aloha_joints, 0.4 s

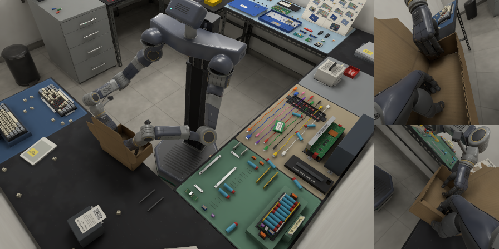R joints 49 45 -56 81 71 -91 -70, 490 -205 821, 7 -2 -100, 11 99 -2, 3, tips 15 39 123, 20 57 125, 4 58 124, -13 60 120, -27 62 109. L joints 12 47 -60 75 53 -67 -22, 514 -50 798, -1 2 -100, -42 91 2, 27, tips 15 -25 125, 21 -66 125, 4 -68 125, -13 -68 121, -27 -70 109. Torso joints 530. Base. Camera 1137 667 2075, -57 -34 -75, -54 84 3
[0.217, 0.823, -1.040, 1.301, 0.917, -1.162, -0.381, 0.28, 0.015, -0.025, 0.125, 0.021, -0.066, 0.125, 0.004, -0.068, 0.125, -0.013, -0.068, 0.121, -0.027, -0.070, 0.109, 0.856, 0.786, -0.983, 1.419, 1.244, -1.591, -1.221, 0.03, 0.015, 0.039, 0.123, 0.020, 0.057, 0.125, 0.004, 0.058, 0.124, -0.013, 0.060, 0.120, -0.027, 0.062, 0.109, 0.530, 0.000, 0.000, 0.000]

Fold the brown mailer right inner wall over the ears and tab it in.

[0.203, 0.821, -1.050, 1.267, 0.910, -1.163, -0.382, 0.38, 0.015, -0.025, 0.125, 0.021, -0.082, 0.127, 0.003, -0.072, 0.128, -0.012, -0.068, 0.121, -0.027, -0.069, 0.109, 0.814, 0.817, -1.061, 1.425, 1.148, -1.571, -1.147, 0.02, 0.015, 0.039, 0.123, 0.020, 0.059, 0.125, 0.004, 0.060, 0.125, -0.012, 0.062, 0.121, -0.028, 0.064, 0.109, 0.529, 0.000, 0.000, 0.000]
